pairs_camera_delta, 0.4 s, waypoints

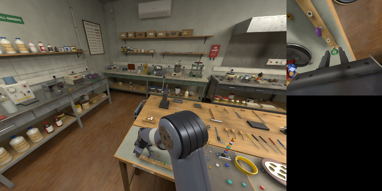R -30 405 671, -18 82 54, -51 39 -76, 30. Base. Camera 709, 0 -89 -46

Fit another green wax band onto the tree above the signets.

position x=+0 y=-4 z=-3 rotation rx=+0.1 ry=+0.0 rz=+0.0 grip=-11 | base forward=+0 left=+0 turn_left=+0.0
